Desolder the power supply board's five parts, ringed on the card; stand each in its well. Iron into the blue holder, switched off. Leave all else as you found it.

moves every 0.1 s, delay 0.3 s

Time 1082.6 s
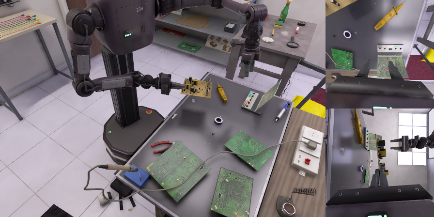C544 R529676472597499476503401516002e397659453 L610654472516598487564500577050e572584549

R499498500467501507500
R499499500464501508500
R499498501461501509500e511498489
R499498500459501509500
R499498500458501509500
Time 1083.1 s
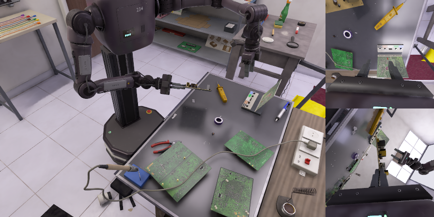C544 R529676472597498476515428568002e401658449 L610654472516598487564500577050e572584549

R499498500458501509500e512497490
R499498501457501509500
R499498500456501510500
R499498500457501510500e512496490
R499498500459501509500
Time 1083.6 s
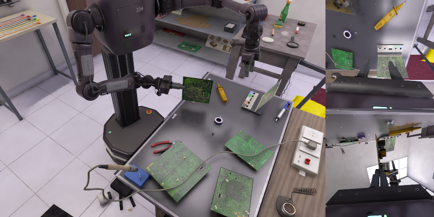C544 R529676472597498476524503597002e406657443 L610654472516598487564500577050e572584549

R499498500460501508500
R499498500462501508500
R498498501465501508500e511496493
R499498501468500507500
R499499500471500506500
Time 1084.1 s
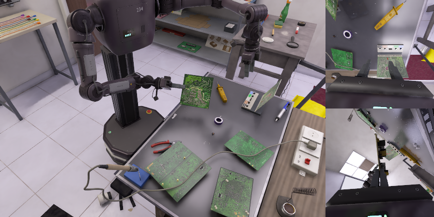C544 R529676472597498476517576563002e412655438 L610654472516598487564500577050e572584549

R499499499474501505500
R499498500478501504500
R499498499483501503500
R497501489491503504500e502496494
R495504477499506505500
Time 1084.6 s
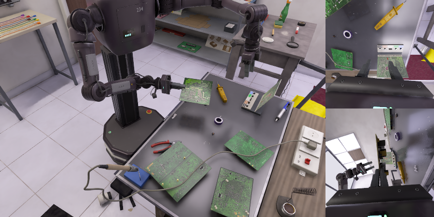C544 R529676472597498476505599512002e416653436 L610654472516598487564500577050e572584549

R493506464503509506500
R491507454504512507500
R490507450503514508500
R490508452503513508500e494494490
R491509456504512507500
